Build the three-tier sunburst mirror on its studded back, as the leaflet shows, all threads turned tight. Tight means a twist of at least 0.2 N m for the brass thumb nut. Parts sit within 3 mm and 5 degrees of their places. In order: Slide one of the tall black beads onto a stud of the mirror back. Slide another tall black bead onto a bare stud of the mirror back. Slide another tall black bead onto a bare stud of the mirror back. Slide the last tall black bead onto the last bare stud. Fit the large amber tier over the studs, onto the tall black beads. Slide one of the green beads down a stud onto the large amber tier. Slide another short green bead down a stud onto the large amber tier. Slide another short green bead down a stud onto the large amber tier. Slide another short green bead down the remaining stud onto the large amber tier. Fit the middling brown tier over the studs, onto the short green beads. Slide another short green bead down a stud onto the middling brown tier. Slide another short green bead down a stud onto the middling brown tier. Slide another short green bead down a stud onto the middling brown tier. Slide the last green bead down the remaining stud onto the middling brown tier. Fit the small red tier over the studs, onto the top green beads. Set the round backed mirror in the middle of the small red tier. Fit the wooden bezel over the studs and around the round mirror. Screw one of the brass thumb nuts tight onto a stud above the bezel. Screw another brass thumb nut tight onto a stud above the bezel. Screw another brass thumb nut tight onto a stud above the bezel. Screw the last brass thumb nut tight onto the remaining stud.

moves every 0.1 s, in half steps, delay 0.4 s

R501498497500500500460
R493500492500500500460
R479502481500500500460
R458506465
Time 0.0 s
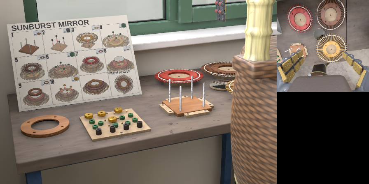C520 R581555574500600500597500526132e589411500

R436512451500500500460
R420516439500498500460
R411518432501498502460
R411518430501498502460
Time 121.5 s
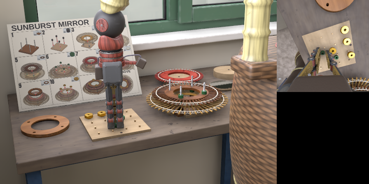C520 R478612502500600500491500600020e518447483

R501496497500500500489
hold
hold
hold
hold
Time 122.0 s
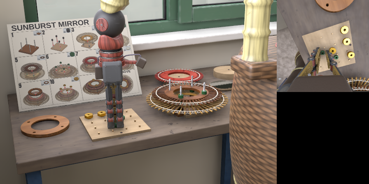C520 R478611502500600500491500600020e518447483

hold
hold
hold
R502494499
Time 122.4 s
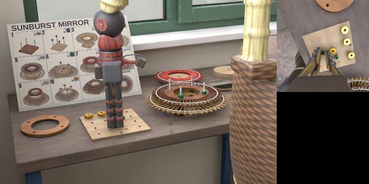C520 R478611502501600500491500600014e518447483

R502484499
R502470499
R504446499
R504426501
R512406511
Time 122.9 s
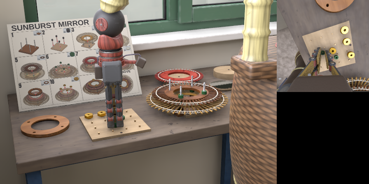C520 R478611502501600500491500600014e518446483

R526402523
R545418544
R564442564
R575470577
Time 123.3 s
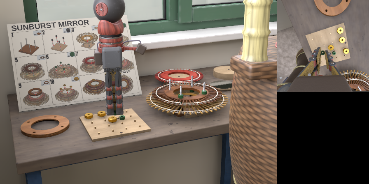C520 R478599503500600501491499600014e523439481

R578488582
R582498581
R582498581
R582496581502500499500
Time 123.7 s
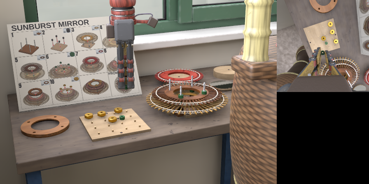C520 R488585513500600500490500600014e535427483

R582498579
R577502576
R568508569
R546518546
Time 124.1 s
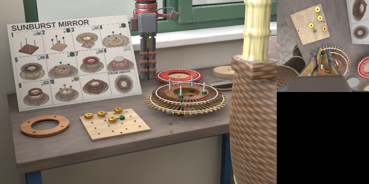C520 R502584528500600499490501600014e544425492

R524528522
R509522503
hold
hold
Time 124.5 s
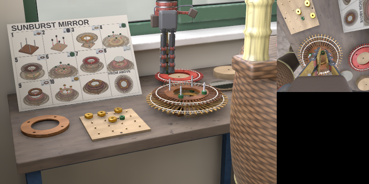C520 R517585544499600499490501600014e552426501

hold
hold
hold
R500502500
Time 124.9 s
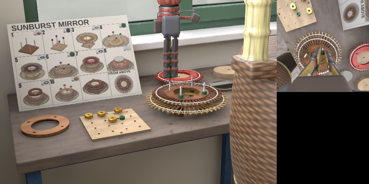C520 R520589546500600500490500600014e552429504

R500508500
R502514499
R502518499
R502528499
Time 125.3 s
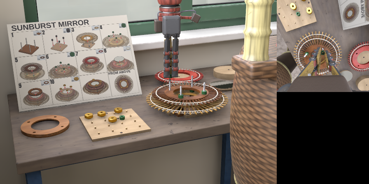C520 R520589547500600500491500600014e552429504

R503538497
R503536497
R502524499
R502508499
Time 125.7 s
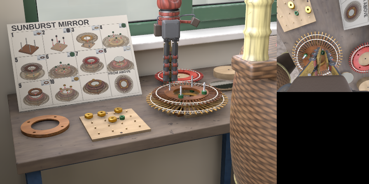C520 R519593547500600500491500600014e551431506

hold
hold
R502500499500500500514
hold
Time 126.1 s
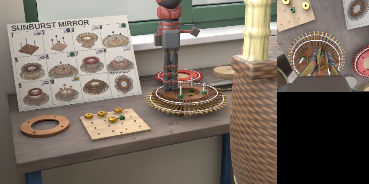C520 R520600547500600500491500600014e548437509

hold
hold
hold
hold
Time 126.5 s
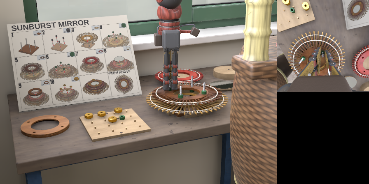C520 R520600547500600500491500600013e548437509

hold
R503494497
R503486497
R502474499
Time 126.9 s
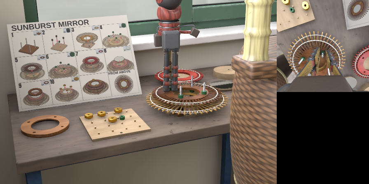C520 R519600547500600500491500600026e548437509

R502454499
R501442497500502500500
R496446493500508500500
R490458488500518500500
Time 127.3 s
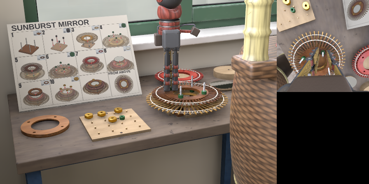C520 R520599547500600500491500600028e548436509

R479474481500538500500
R474488477498556501500
R471496474498570501500
R471498474500574500500
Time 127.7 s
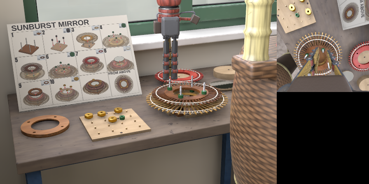C520 R519590546500600501493499600028e551430504

R471498474500576500500
R473498473501578502500
R471498474501578502500
R472498471499576503500
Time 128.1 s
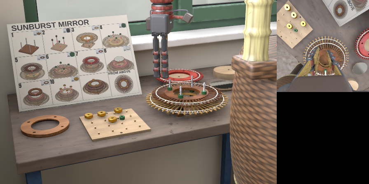C520 R513587542500600500535500594028e549428501

R471498474498576501500
R471498474498578501500
R469498474501578502500
R471498474501578502500
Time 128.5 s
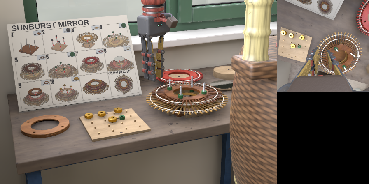C520 R506588536500600501579499561028e545428498

R472498471501576502500
R470498472500576500500
R471500474500576500500
R471500474499578503500
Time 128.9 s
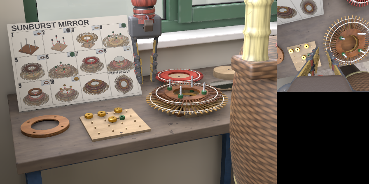C520 R500588531500600500599500510028e542429495

R473504473499578503500
R473506475501578502500
R474512477500576500500
R474516477501576502500
